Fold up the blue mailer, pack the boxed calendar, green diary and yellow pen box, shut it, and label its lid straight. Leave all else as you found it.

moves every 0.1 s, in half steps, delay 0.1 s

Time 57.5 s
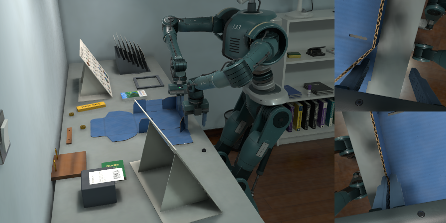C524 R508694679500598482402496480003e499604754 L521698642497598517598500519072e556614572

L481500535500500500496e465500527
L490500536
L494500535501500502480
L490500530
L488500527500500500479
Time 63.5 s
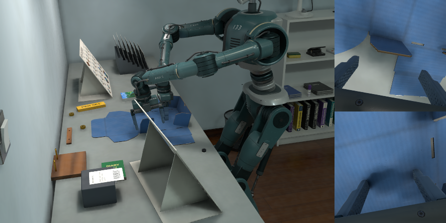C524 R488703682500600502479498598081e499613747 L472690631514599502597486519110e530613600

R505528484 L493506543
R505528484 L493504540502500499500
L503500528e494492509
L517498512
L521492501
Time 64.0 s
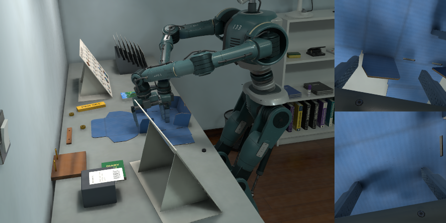C524 R489703678500600502479498598109e499613744 L472690641514599503597486519110e528614606

L520486503
L522482506
L526484505
L520494503
hold
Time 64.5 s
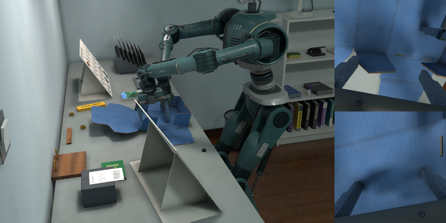C524 R489703678500600502479498598109e499613744 L478685641512599503597488519110e530609599

hold
L521500501
L536494505
L543494507
L543498507
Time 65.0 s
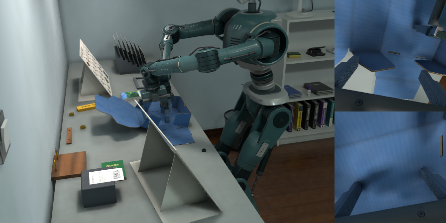C524 R489703678499600502479498598109e499613744 L482683642511599503597488519110e532608596

L544502509500502493500
L544506509e509492486
L543512507
L539516505
L535520503
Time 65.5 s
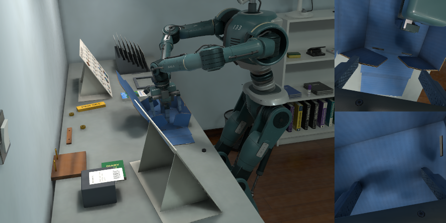C524 R489703678499600502479498598109e499614744 L492681644511599502598489519110e535605591

L530524503501500494500
L521532501497500510500
L512538499495500519492
L503534498497500512500
L499528496500500500492
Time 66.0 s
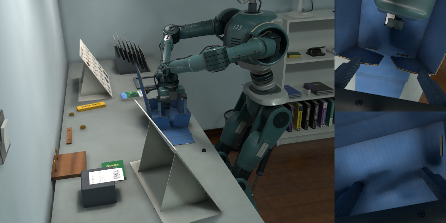C524 R489703678499600502479498598109e499614744 L497684645499600500598501519101e538605587

L499528496501500494492
L498528497499500496492
L495528496500500497492
L494528495500500497492
L495528494500500497492
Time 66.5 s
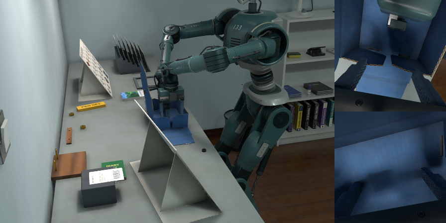C524 R489703678499600502479498598109e499614744 L496685645499600500598501519078e538605587

L496528495499500496492
L496526495501500494492
L496524495500500497492
hold
L496524495499500498493
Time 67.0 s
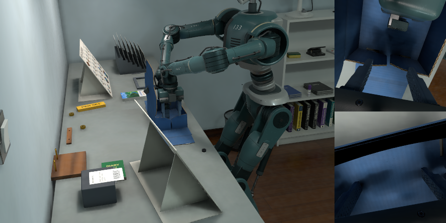C524 R489703678499600502479498598109e499614744 L496686645500600501598500519063e538606588

hold
hold
R501512502496498498460
R501492504496498498460e498486514
R502456509496500498460e497464525
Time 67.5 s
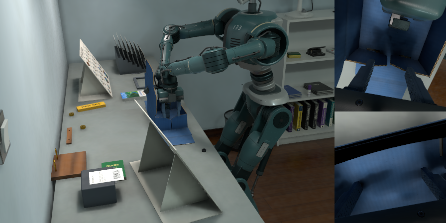C524 R489703679499600502479498598102e499614744 L496686645500600501598499519056e538606588

R496420511497500500460e497448535
R493414520497498500460e499446541 Le498510501
R490422536499500498460
R487444558502500499460
R481466577502500499460
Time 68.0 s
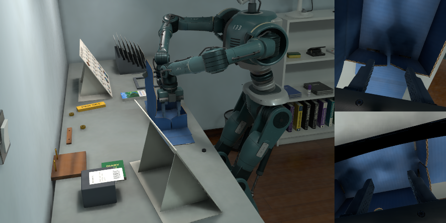C524 R488683686499600500479500598057e499601754 L496686645500600501598499519056e538606588

R476484591500500500460
R475494599500500500460e523488586
R475504602502500499465e528490582
R473514599e531502580
R471524597e531512570
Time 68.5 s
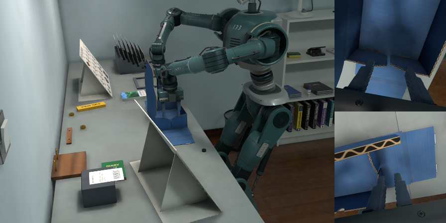C524 R482680712500600500479500598012e504597777 L496686645500600500598499519056e538606588

R473534596e532512561
R472538592500500500500e530516553 Le500506503
R473540583
R479544564501500502500
R483546543
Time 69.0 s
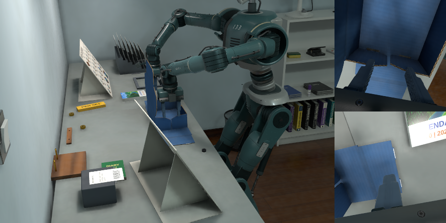C524 R476689737500600499479501598000e513601793 L496686645500600500598500519056e538605588

R487538523
R492526509
R494514502
hold
hold
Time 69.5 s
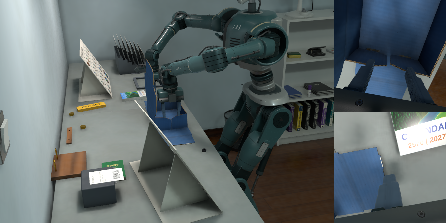C524 R474696742500600500479500598000e514605795 L496686645500600500598499519056e538605588

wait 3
R496502498
R495504496
hold
R499502498
hold
R497504500
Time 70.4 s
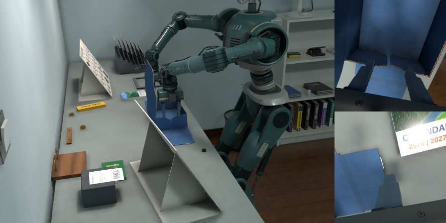C524 R473696742500600500479500598000e514605794 L496686645500600500598499519056e538605588

R498514501
R501526502
R504530502
R503530500
R500524500
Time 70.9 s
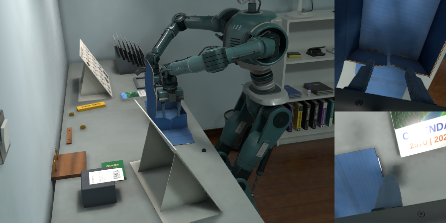C524 R474701742500600500479500598000e513607794 L496686645500600500598499519056e538605588

R499518498
R498510494499500498500e494496492
R500504490e493494490
R501502484e496500491
R502502486
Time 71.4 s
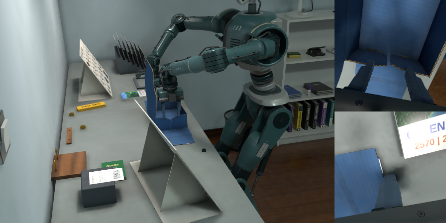C524 R474704741500600500479500598000e512608792 L496686645500600500598499519056e538606588

R501496489
R501488489
R500482487
R501482484
R501480484
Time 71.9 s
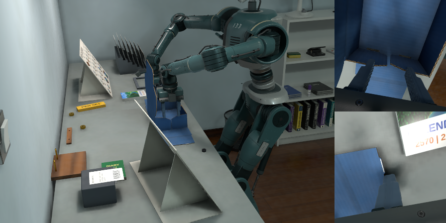C524 R475701740500600501479499598000e512607792 L496686645500600500598500518056e538604588

R501478484
R501478482
R503478480
R503478478
R505478474
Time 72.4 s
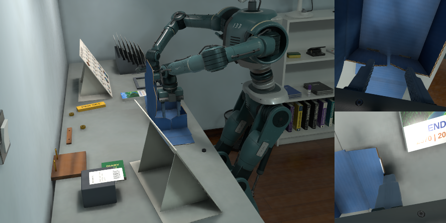C524 R475695738500600501479499598000e512605793 L496686645500600500598500518056e538604588

R506478468
R507480467496498498500
R506486468484498495500
R505494471470498493500
R505504474463500491500
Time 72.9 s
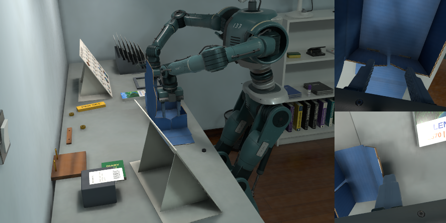C524 R476689731501600493479507597000e512603793 L496686645500600500598500518056e538604588

R503510475463500491500
R501518479464498492500
R499528486464500492500
R498536491464500492500
R498538494464500492500
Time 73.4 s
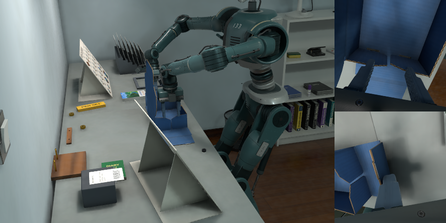C524 R478693726509591459480542589000e518611799 L496686645500600500598500518056e538604588

R498532494464500492500
R498524494468500494500e508534504
R498514494480500497500e504520502
hold
hold
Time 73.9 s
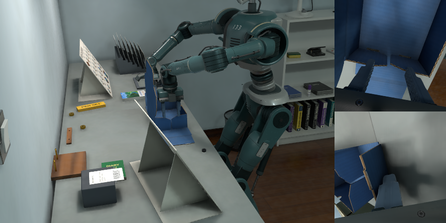C524 R478699725514576437483565575000e521620801 L496686645500600500598499519056e538605588

hold
R500484490493500498500
R501464482486500495500
R504454472489500496500
R506454465493500498510
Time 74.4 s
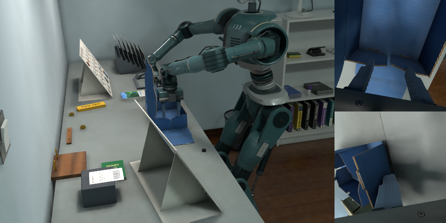C524 R478694723515572432485569570000e522620802 L496686645500600500598500519056e538605588

R508460461
R508470461499498498522
R507478460
R508486458500498500516e485488487
R511488451500500500500
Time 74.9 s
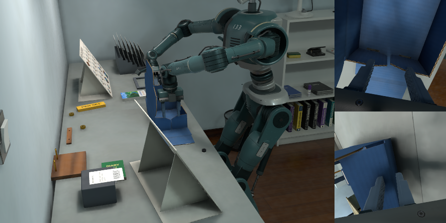C524 R480685713515570431485571569026e521618802 L496686645500600500598500519056e538605588

R511488449502500499515
R510496450
R508504454501500502510
R506512458506500511500
R502514460513500520500
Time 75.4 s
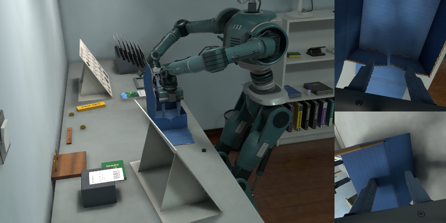C524 R483684701514572432484570570052e516616796 L496686645500600500598500519056e538605588

R501514472515500519500
R499514483514502515500e483470481
R498516491514502515500
R497518490514502515500
R498518491513502513500
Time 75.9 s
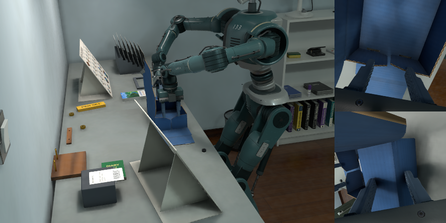C524 R484686696500581442474556579053e511610791 L496686645500600500598500519056e538605588

R498520491513502513497
R497522492513504513497
R498522494511504511491
R498520494511502511500
R498520491511502511500
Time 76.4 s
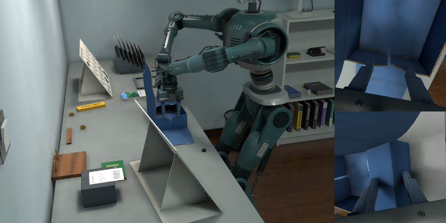C524 R483689697486587453470541586045e508604786 L496686645500600500598500519056e538605588

R498522491511504511500
R497524492511504511490
R496522495510504513500
R497520492510504513500
R495520494511504511500
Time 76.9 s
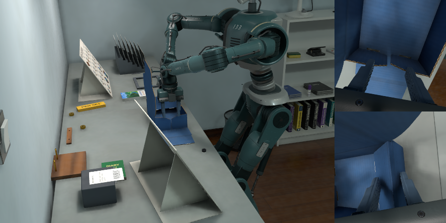C524 R482691697471589465469526592036e506605782 L496686645500600500598500519057e538605588

R495518496510506513490e491514479
R493520500512508516500e491518474
R493522500516510521490e487520467
R490522503517512525490
R489522506515512523490
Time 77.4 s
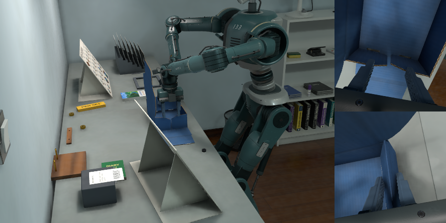C524 R481693698453586480474508596023e504608775 L496686645500600500598500519057e538605588

R492526509510508513490
R493530510505504504490
R493530510502502499491
R493528508502500496492
R493528508502500496493
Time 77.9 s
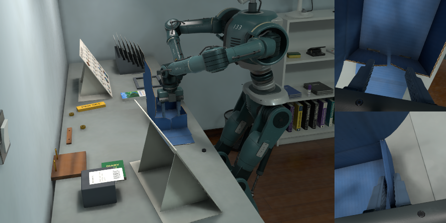C524 R480694699443581486478501598014e502611771 L496686645500600501598500519057e538605588

R494526505502500496494
R494526505502500496494
R494526505502500496494
R495524504502500496495
hold
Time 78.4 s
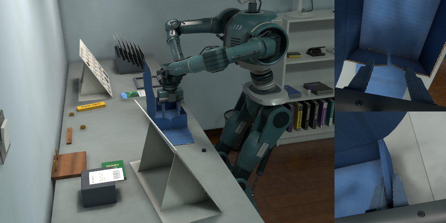C524 R480694700443581486478501598010e502612772 L496686645500600500598500519057e538605588

R494524502502500496500
hold
hold
hold
hold
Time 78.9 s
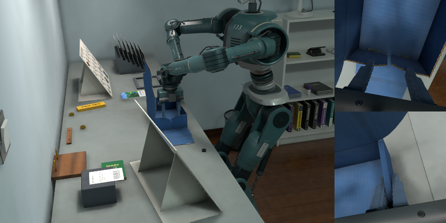C524 R480694700443581488479500598009e502612771 L496686645500600500598500519057e538605588

hold
hold
R494524502499500496510
R494524502499500496509
hold
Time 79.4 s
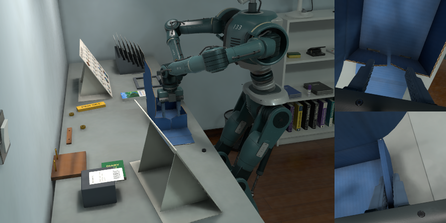C524 R480696700443582488479500598015e502612771 L496686645500600501598500519057e538605588

R496504501
R496498505503500500512
R495492516511500501500
R494490522518500504500
R495496519522500503500e492482476
